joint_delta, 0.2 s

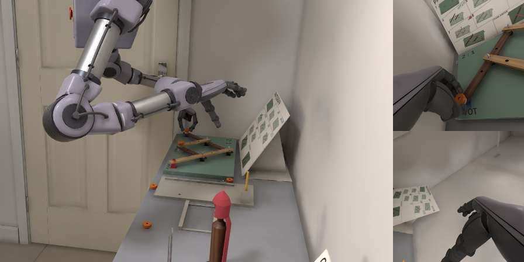R joints -35 30 140 -161 20 168, 351 -149 346, 70 8 -71, 60 48 64, 96, tips 15 -12 123, 26 105 124, 5 106 125, -16 106 122, -40 102 103. L joints -3 35 73 46 -38 -15, 421 534 57, -2 0 -100, -100 -1 2, 23, tips 15 -28 124, 22 -67 125, 5 -66 125, -12 -43 56, -28 -40 51. Torso joints 579. Base. Camera -109 -1347 690, 28 91 -31, 96 -27 6

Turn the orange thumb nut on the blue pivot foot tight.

R500501500499500502500i500500500m500500500r500500500 L485444515208510877503t500502500i500499500m500499500r500500500l500500500
